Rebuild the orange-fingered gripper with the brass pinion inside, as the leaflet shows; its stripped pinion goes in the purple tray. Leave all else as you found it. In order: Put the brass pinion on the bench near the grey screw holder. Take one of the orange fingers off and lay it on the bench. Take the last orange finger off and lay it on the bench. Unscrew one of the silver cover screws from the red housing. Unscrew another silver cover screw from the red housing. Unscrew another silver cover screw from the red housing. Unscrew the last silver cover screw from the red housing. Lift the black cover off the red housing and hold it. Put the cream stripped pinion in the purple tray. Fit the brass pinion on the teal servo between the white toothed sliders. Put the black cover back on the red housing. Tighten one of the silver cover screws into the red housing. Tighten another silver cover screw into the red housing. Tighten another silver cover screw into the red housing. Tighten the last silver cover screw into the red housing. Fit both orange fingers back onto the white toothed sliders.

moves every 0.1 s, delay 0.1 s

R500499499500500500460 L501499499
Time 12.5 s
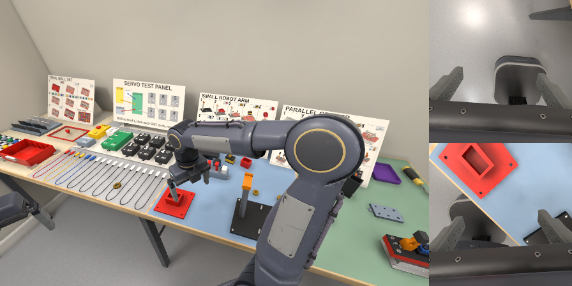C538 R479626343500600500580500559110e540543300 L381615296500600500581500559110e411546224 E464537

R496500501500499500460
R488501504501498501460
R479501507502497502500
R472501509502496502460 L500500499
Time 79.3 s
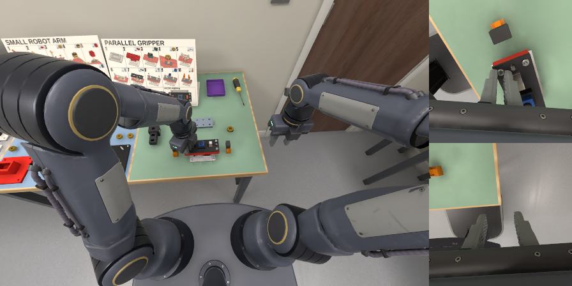C559 R557631331500600500600500507040e579536265 L475654337500600500540500592009e459538286 E496558

hold
L500500498500505500500
L500500497500525500500
L498500496500546500500
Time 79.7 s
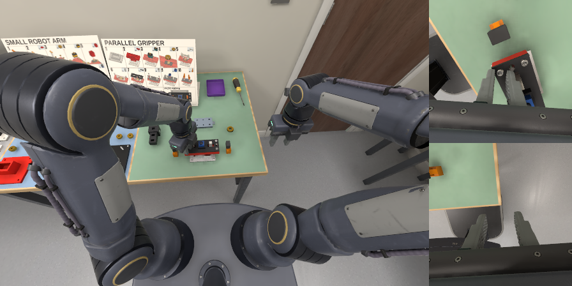C559 R557631331500600500600500507040e579536264 L475654337500600500542500591016e459538286 E496558

L497500496500556500500
L497499497500559500500
L497499498500558500500
L496499499500558500500
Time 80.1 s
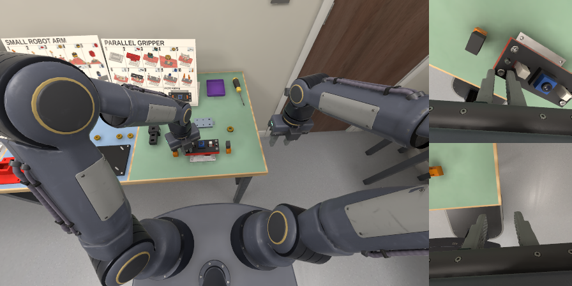C559 R557631331500600500600500507040e579536264 L474654336500600500593500537016e451538288 E496558

L496500500500559500500
L497500500500558500500
L498499501500558500500
L498499501500555500500
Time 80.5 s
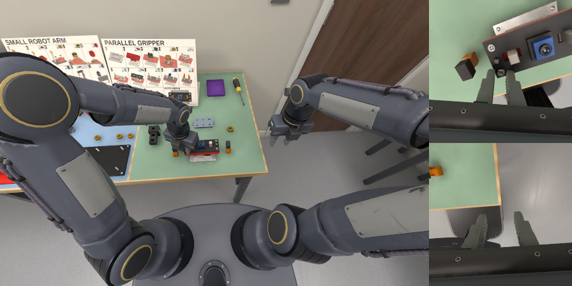C559 R557631331500600500600500507040e579536264 L473654336500600500589500454016e443539290 E496558

L498499501500534500500
hold
hold
hold
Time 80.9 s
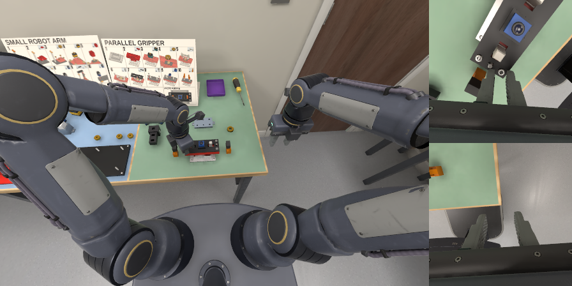C559 R557631331500600500600500507040e579536264 L472654337500600500553500415016e438541292 E496558

L500500499500500500490
hold
hold
hold
hold
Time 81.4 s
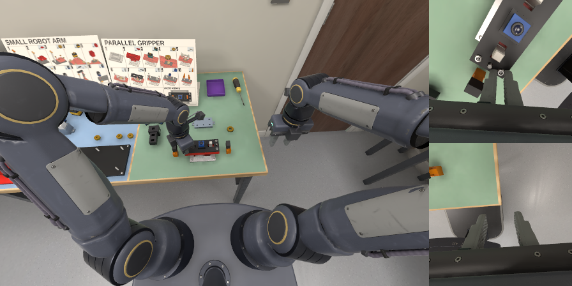C559 R557631331500600500600500507040e579536264 L472654336500600500553500415010e438541292 E496558

hold
L500500498501487500500
L501500497501464500500
L502500497500448500500
L502500497500442500500
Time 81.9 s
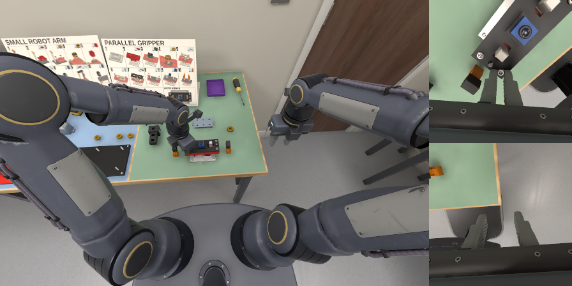C559 R557631331500600500600500507040e579536264 L473654336500600501572501430010e440540291 E496558

L503500498500441500500
L503500498500441499500e521496495
L503500499500441499500
L503500500500441500500
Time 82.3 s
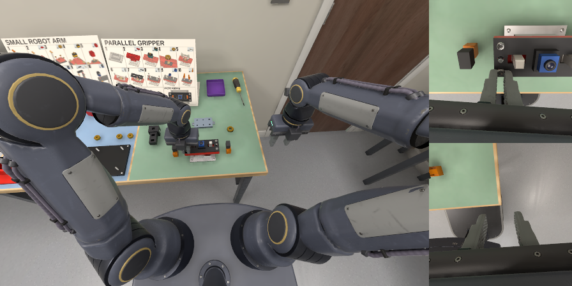C559 R557631331500600500600500507040e579536265 L474654336500600500600500508010e448538288 E496558

L502500500500441500500
L502500501500442499500
L501500500500453499500
L501500500500476500500
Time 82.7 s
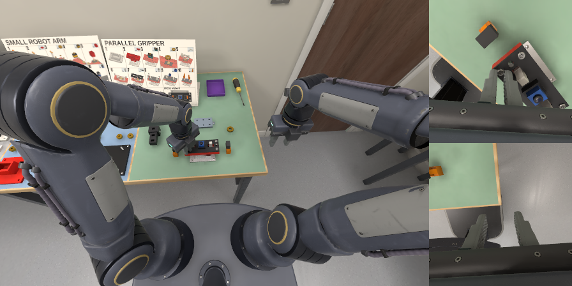C559 R557631330500600500600500507040e579536265 L475654336500600500558500581010e457538286 E496558

hold
hold
L500500499500501500510
L500500499500501500506
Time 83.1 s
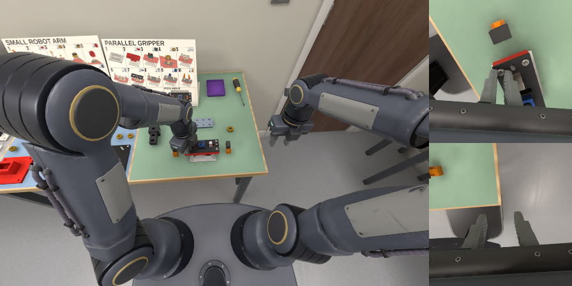C559 R557631331500600500600500507040e579536265 L475654337499600500540500592010e460538286 E496558

hold
hold
L499499499500504499500
L499499498500524499500
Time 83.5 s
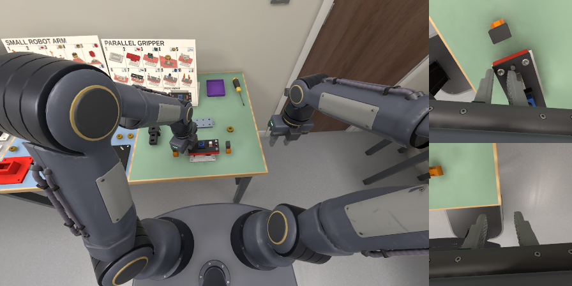C559 R557631331500600500600500507040e579536265 L475654337499600500541500591016e460538286 E496558

L498500497500546500500
L497500497500556500500
L497499498500557500500
L497499498500559500500
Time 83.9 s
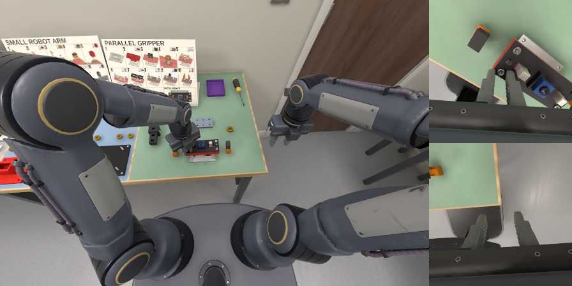C559 R557631331500600500600500507040e579536265 L474654336500600500588500548016e453538287 E496558

L497499499500559500500
L496499499500559500500
L496500500500559500500
L497500501500559500500
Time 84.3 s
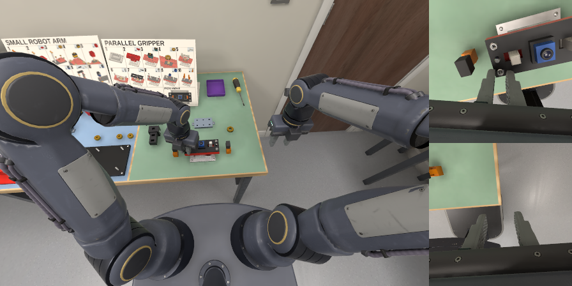C559 R557631331500600500600500507040e579536265 L473654336500600500593500464016e444539290 E496558

L498499501500555500500
L499499500500535500500
hold
hold
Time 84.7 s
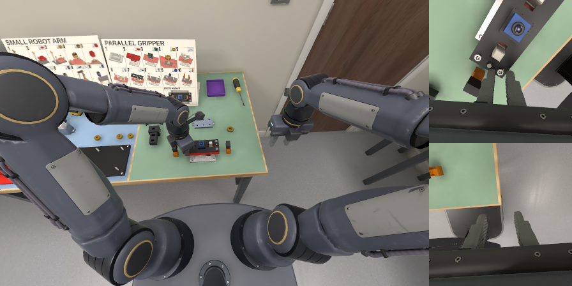C559 R557631331500600500600500507040e579536264 L472654336500600500553500415016e438541292 E496558

hold
L499500500500500500491
hold
L500499499
hold
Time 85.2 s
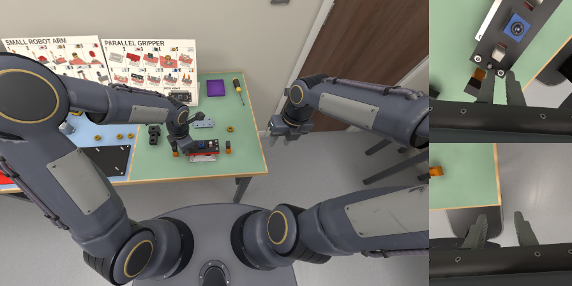C559 R557631331500600500600500507040e579536265 L472654336500600500553500415013e438541292 E496558

hold
hold
L500499498501487500500
L501499498501464500500
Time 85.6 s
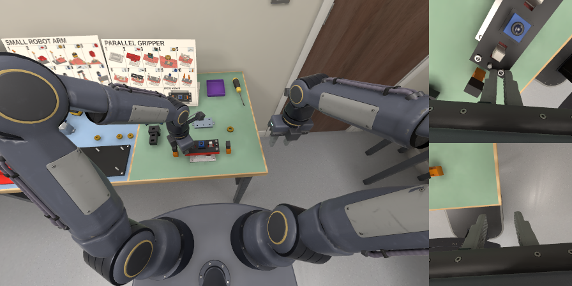C559 R557631330500600500600500507040e579536264 L472654336500600500553500415009e438541292 E496558

L502499497500448499500
L502499498500443499500
L503499498500442500500
L503499499500442500500
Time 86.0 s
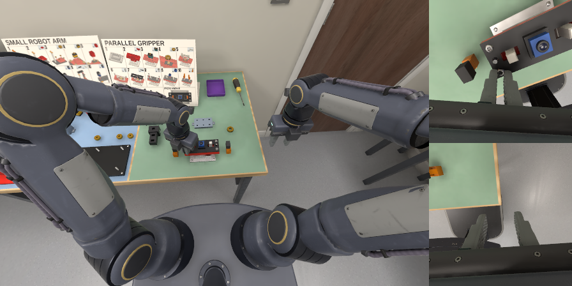C559 R557631330500600500600500507040e579536264 L473654336500600500594500467009e443539290 E496558

L503499500500442499500
L502499500500442499500e523498494
L502499501500441500500
L502499501500442500500
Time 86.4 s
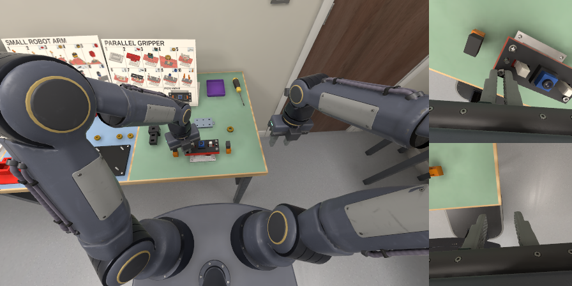C559 R557631331500600500600500507040e579536265 L474654336500600500586500550009e452538287 E496558

L501499501500455500500
L500499500500478500500
hold
hold
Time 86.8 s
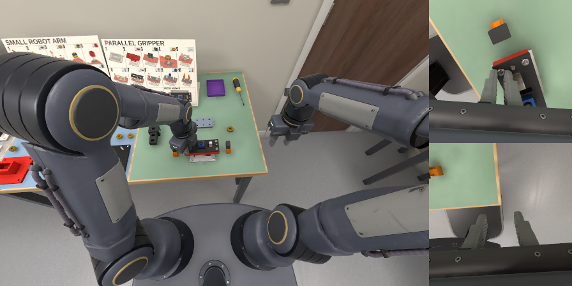C559 R557631331500600500600500507040e579536265 L475654337500600500540500592009e460538286 E496558

hold
hold
hold
L499499499
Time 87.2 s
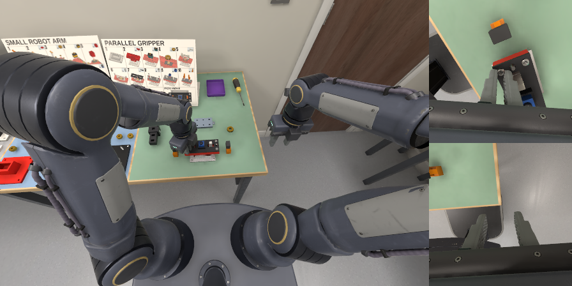C559 R557631331500600500600500507040e579536264 L475654337500600500540500592009e460538286 E496558

hold
hold
L499499498501500500507
hold
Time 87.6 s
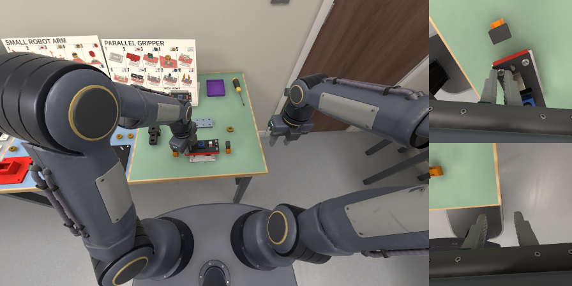C559 R557631331500600500600500507040e579536264 L475654337500600500540500591009e459538286 E496558

hold
hold
L499499499500513500500
L498500498500536500500
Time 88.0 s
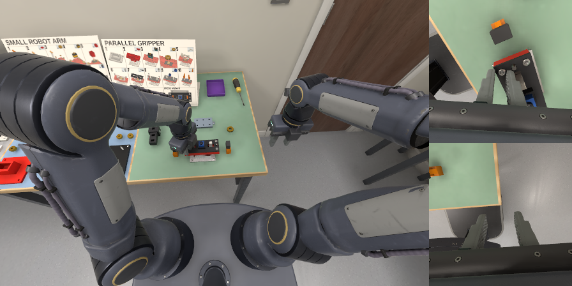C559 R557631331500600500600500507040e579536265 L475654336500600501540499591016e459537285 E496558

L497500498500552500500
L497499498500558500500
L497499498500558501500
L497499498500559501500
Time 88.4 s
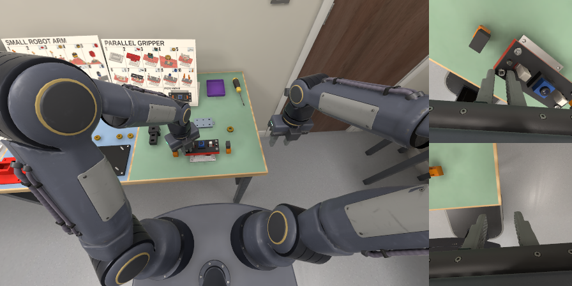C559 R557631331500600500600500507040e579536265 L474654336500600500588500547016e452538287 E496558

L497500499500558500500
L497500500500559500500
L497499500500559500500
L497499501500559500500
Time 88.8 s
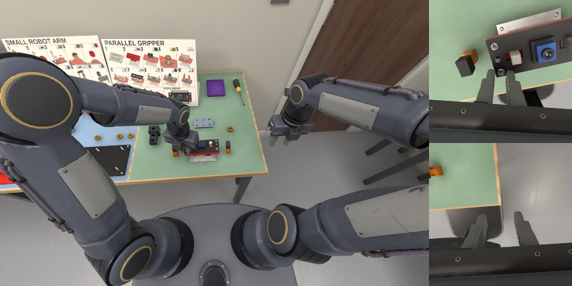C559 R557631331500600500600500507040e579536265 L473654336500600500593500463016e444539290 E496558

L498499501500546500500
L499500500500522500500
hold
L500500499500500500500
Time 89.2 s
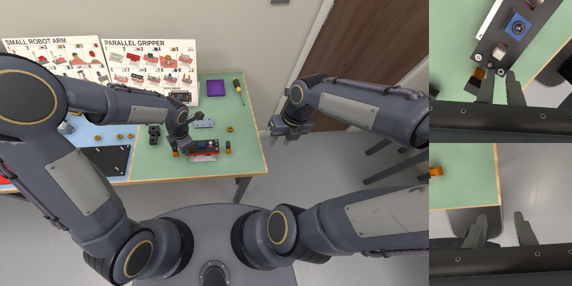C559 R557631331500600500600500507040e579536264 L472654336500600500553500415016e438540291 E496558

hold
L500499499500500500490
hold
hold
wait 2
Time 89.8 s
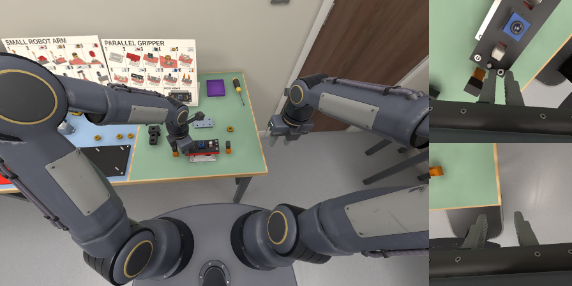C559 R557631331500600500600500507040e579536265 L472654336500600500553500415010e438540291 E496558

hold
L500500499500487500500
L501500498500464500500
L502500498500448500500
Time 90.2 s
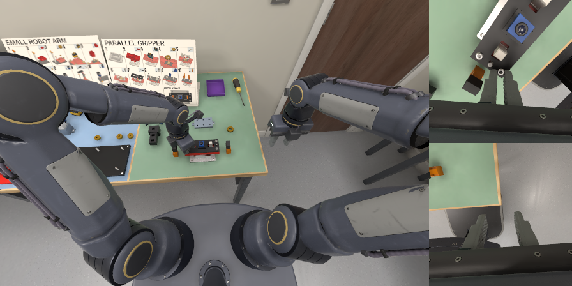C559 R557631330500600500600500507040e579536264 L472654336500600500565500424009e439540291 E496558

L503500498500442500500
L503500499500441500500
L503500499500441500500
L502500500501441500500
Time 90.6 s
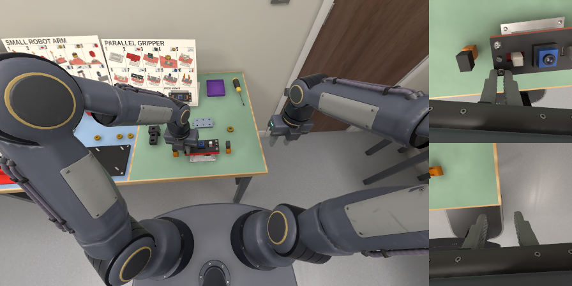C559 R557631331500600500600500507040e579536265 L474654336500600500600500498009e446539289 E496558

L502500501501441500500
L502500501500440500500
L501500502500442500500
L500500501501454500500
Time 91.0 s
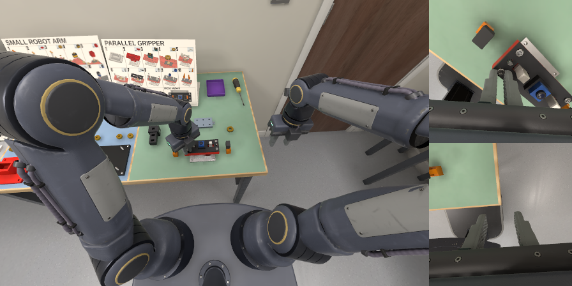C559 R557631331500600500600500507040e579536265 L475654336500600500567500575009e454538287 E496558

L499500500501476500500
hold
hold
L499500499500501500510
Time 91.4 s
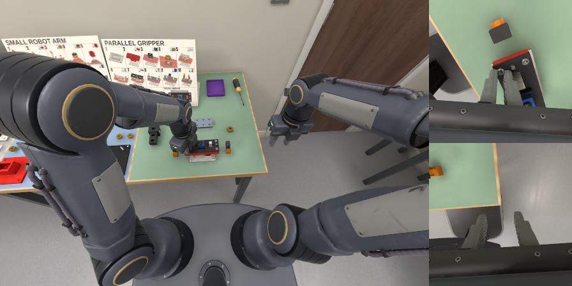C559 R557631331500600500600500507040e579536265 L475654337500600500540500592009e458538286 E496558

L499500499500501500507
hold
hold
L499499499500504500500
L499499498500524500500
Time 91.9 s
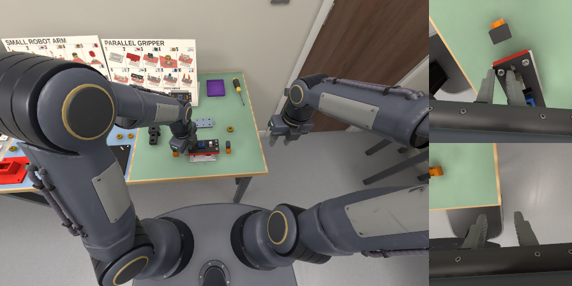C559 R557631331500600500600500507040e579536265 L475654337500600500540500592016e458538286 E496558

L498499497500546500500
L497500497500557500500
L497499498500559500500
L497499498500559500500
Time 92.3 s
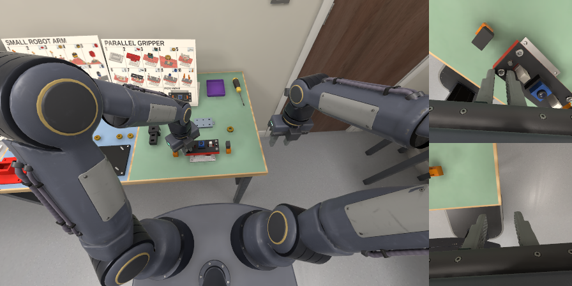C559 R557631331500600500600500507040e579536265 L474654336500600500583500556016e452538287 E496558

L497499498500559500500
L496500499500559500500
L497500501500558500500
L497499501501559500500
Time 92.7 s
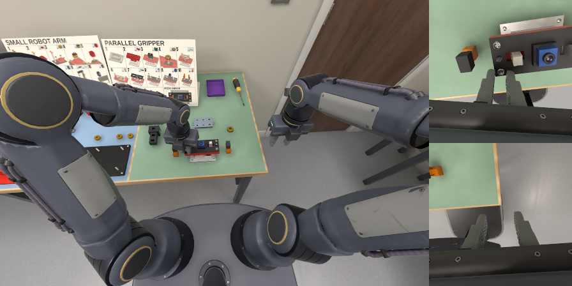C559 R557631331500600500600500507040e579536265 L473654336500600500597500474016e444539290 E496558

L498499501501554500500
L498499500500534500500
L499500500500513500500
hold
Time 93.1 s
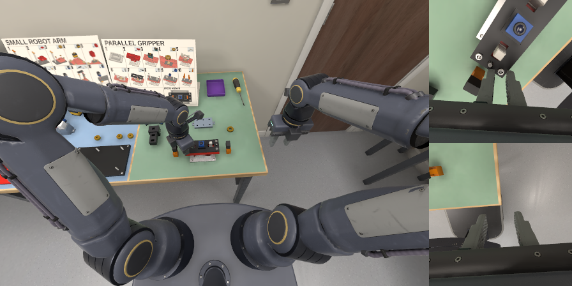C559 R557631331500600500600500507040e579536265 L472654336500600500555500416016e438541292 E496558

hold
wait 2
L500499499500500500490
hold
hold
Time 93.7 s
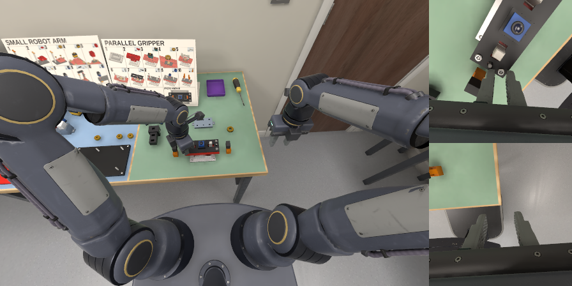C559 R557631331500600500600500507040e579536265 L472654336500600500553500415016e438541292 E496558

hold
hold
hold
L500500498500487500500
L501500498500464500500
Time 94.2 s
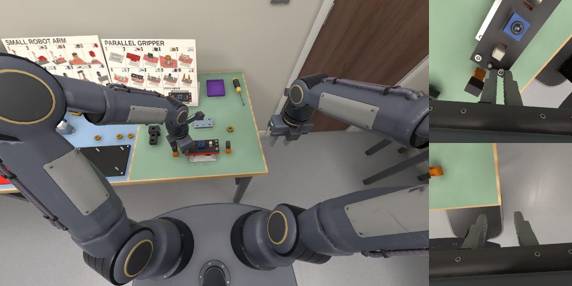C559 R557631331500600500600500507040e579536265 L472654336500600500553500415009e438541292 E496558

L502500497500447500500
L503500498500442500500e521495494
L503500498500442500500
L503500499500441500500
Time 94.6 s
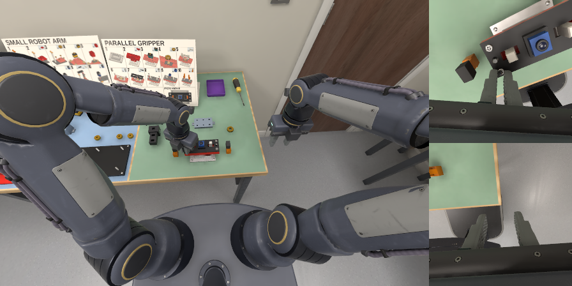C559 R557631331500600500600500507040e579536265 L473654336500600500594500466009e443539290 E496558

L503500500500441500500
L502500500500442500500
L502500501500442499500
L501500501501442500500
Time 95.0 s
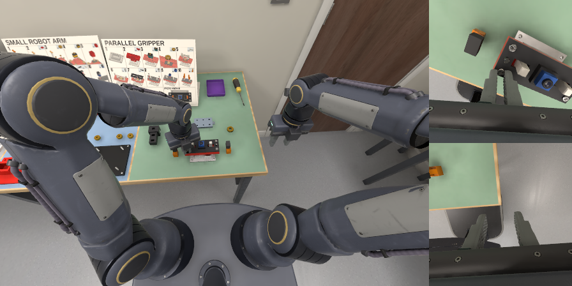C559 R557631331500600500600500507040e579536265 L474654336500600500586500551009e452538287 E496558

L501500501501455500500
L500500500500477500500
hold
hold
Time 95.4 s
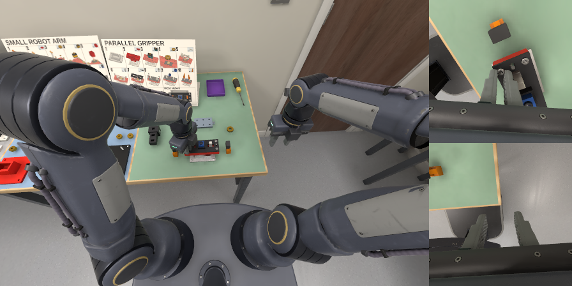C559 R557631331500600500600500507040e579536265 L475654337500600500540500592009e459538286 E496558

L499500499500501500510
L499500499500501500507
hold
hold
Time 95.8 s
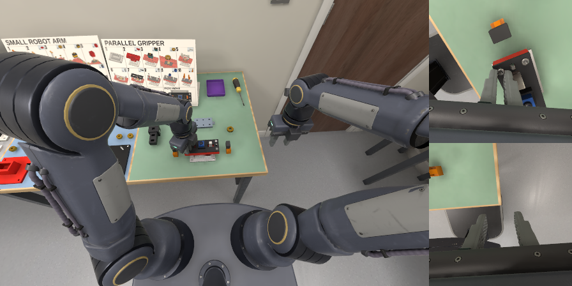C559 R557631331500600500600500507040e579536265 L475654337500600500540500591009e459538286 E496558

hold
hold
L500499499501504500500
L499499498500524500500
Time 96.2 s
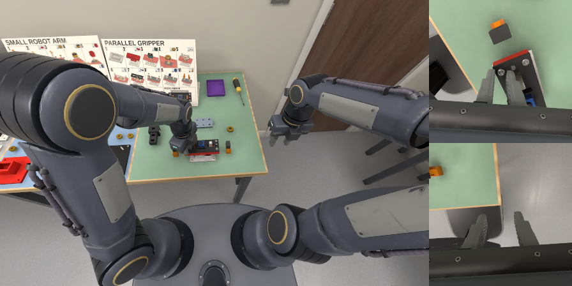C559 R557631331500600500600500507040e579536265 L475654336500600500541500591016e459538286 E496558

L498499497500545500500
L497500498500556500500
L497500498500559500500
L497499498500559500500
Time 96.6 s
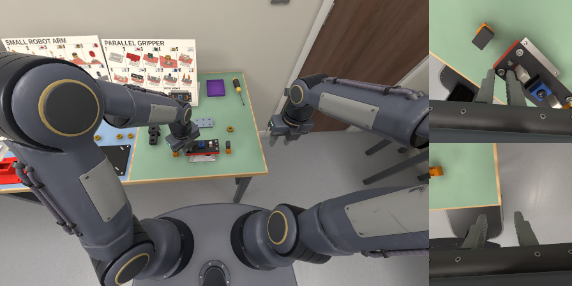C559 R557631331500600500600500507040e579536265 L474654336500600500582500557016e453538287 E496558

L497499498500558500500
L497499499500559500500
L497499500500559500500
L497499501500558500500
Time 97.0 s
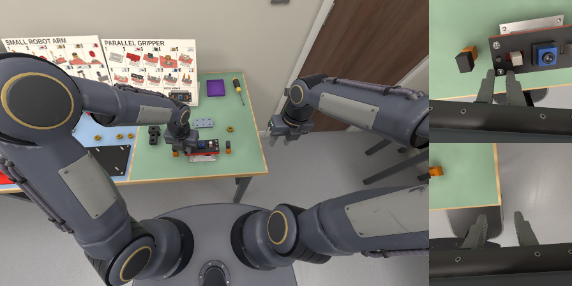C559 R557631331500600500600500507040e579536265 L473654336500600500596500473016e444539290 E496558

L497500501500555500500
L498500501500535500500
L499500500500513500500
hold
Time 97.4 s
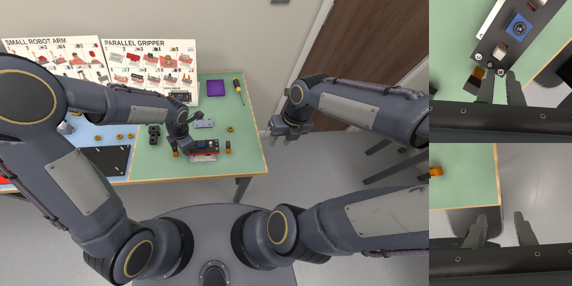C559 R557631331500600500600500507040e579536264 L472654336500600500555500416016e438541292 E496558

hold
L500499499500500500490
hold
hold
hold
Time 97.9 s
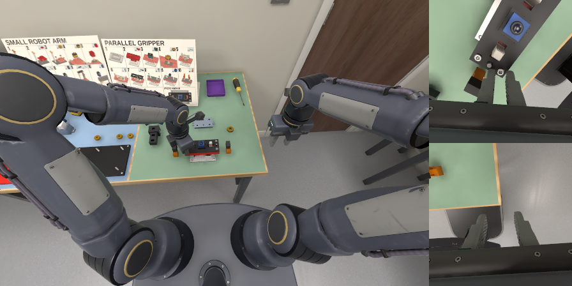C559 R557631331500600500600500507040e579536264 L472654336500600500553500415010e438541292 E496558

hold
hold
L500499499500496500500
L501499498500476500500
L502499497500454500500
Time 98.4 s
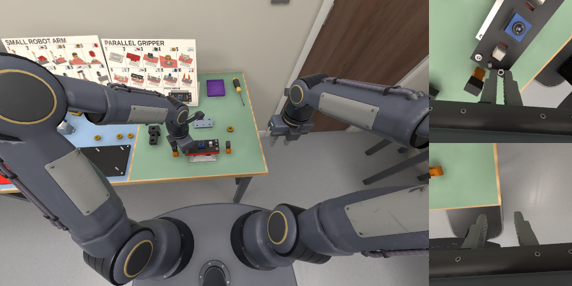C559 R557631330500600500600500507040e579536264 L472654336500600500558500419009e438541292 E496558

L503499497500443500500
L503499498500441500500
L503499499501441500500
L503499499501441500500
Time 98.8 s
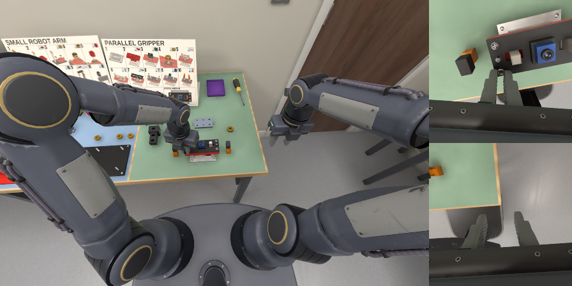C559 R557631331500600500600500507040e579536264 L473654336500600500599500487009e444539290 E496558

L503499500500441500500e523497494
L503499501500442500500
L502499501500441500500
L501499501501445500500
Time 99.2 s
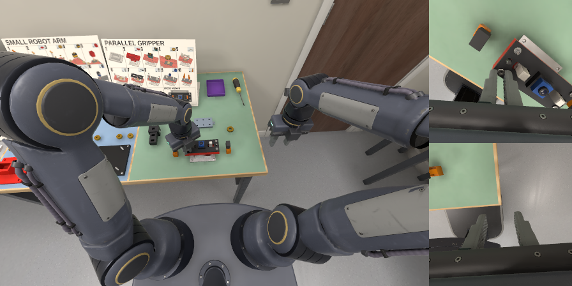C559 R557631331500600500600500507040e579536265 L475654336500600500574500567009e453538287 E496558

L501499501501465500500
hold
hold
L499499499500500500500
